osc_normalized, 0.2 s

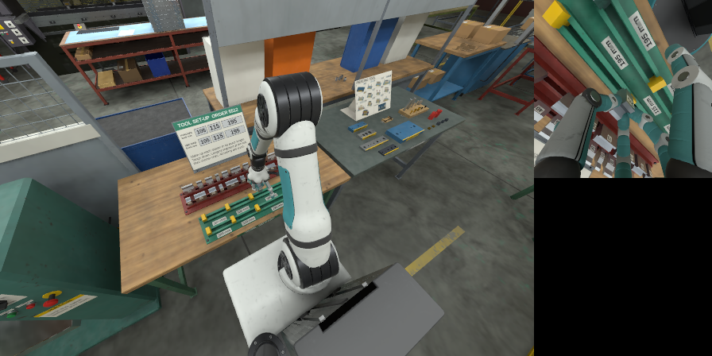R 495 -75 122, 0 0 -100, 1 100 0, 15, tips 0 -17 145, 89 -29 145, 8 12 145, -8 12 145, -95 -31 143. Camera 8 150 877, 54 -30 -79, -49 -87 0

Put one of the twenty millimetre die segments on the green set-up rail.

[-0.174, 0.191, -0.001, 0.000, 0.000, 0.000, 1.00, 0.000, 0.009, -0.001, 0.000, 0.000, 0.000, 0.007, -0.001, 0.000, 0.000, 0.000, 0.000, 0.000, 0.000, 0.000]
